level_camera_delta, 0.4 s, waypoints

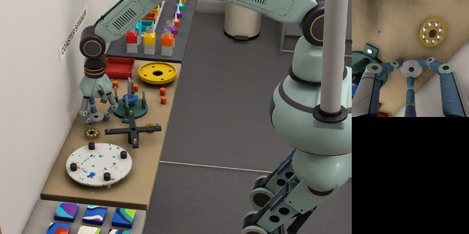R -219 1026 1460, -1 100 -1, -99 -1 12, 40, tips 0 -27 146, 25 15 146, -24 14 146. Base. Camera 1840, 1 57 82, 100 -2 0

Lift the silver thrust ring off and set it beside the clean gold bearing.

R500499500500500500503t500498500i502501500m498501500 B500500500
